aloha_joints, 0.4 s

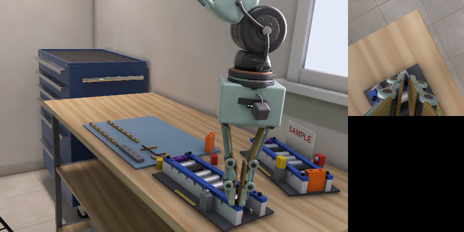R joints 29 69 60 0 51 -83, 919 -487 78, 0 0 -100, -81 59 0, 8. Torso joints 264. Base. Camera 421 -951 429, 55 79 -27, 83 -56 6
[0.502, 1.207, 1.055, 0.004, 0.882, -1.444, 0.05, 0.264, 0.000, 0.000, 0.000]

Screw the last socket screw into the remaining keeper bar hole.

[0.500, 1.206, 1.059, -0.001, 0.873, -0.768, 0.00, 0.264, 0.000, 0.000, 0.000]
